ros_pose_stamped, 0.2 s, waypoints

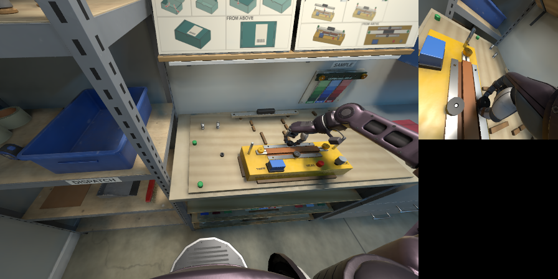R 478 -371 103, 0 0 -100, 64 77 0, 11, tips 9 22 104, 16 54 105, 6 38 58, -9 35 52, -18 34 47. Base. Camera 129 -9 546, 66 -4 -75, -7 -100 0
pose: {position: {x: 0.4785, y: -0.3707, z: 0.1025}, orientation: {x: 0.339, y: 0.941, z: 0.000, w: 0.001}}
gripper: {position: 0.0110}
thumb: {thumb_x: 0.0095, thumb_y: 0.0224, thumb_z: 0.1044}
index: {index_x: 0.0162, index_y: 0.0540, index_z: 0.1054}
middle: {middle_x: 0.0057, middle_y: 0.0381, middle_z: 0.0576}
ring: {ring_x: -0.0086, ring_y: 0.0348, ring_z: 0.0522}
little: {little_x: -0.0179, little_y: 0.0345, little_z: 0.0475}
base: {forward: 0.0000, left: 0.0000, turn_left: 0.000}

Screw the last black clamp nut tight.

pose: {position: {x: 0.4785, y: -0.3710, z: 0.1027}, orientation: {x: 0.340, y: 0.940, z: -0.001, w: 0.002}}
gripper: {position: 0.0000}
thumb: {thumb_x: 0.0159, thumb_y: 0.0285, thumb_z: 0.1023}
index: {index_x: 0.0134, index_y: 0.0486, index_z: 0.1034}
middle: {middle_x: 0.0057, middle_y: 0.0381, middle_z: 0.0577}
ring: {ring_x: -0.0087, ring_y: 0.0348, ring_z: 0.0517}
little: {little_x: -0.0175, little_y: 0.0345, little_z: 0.0477}
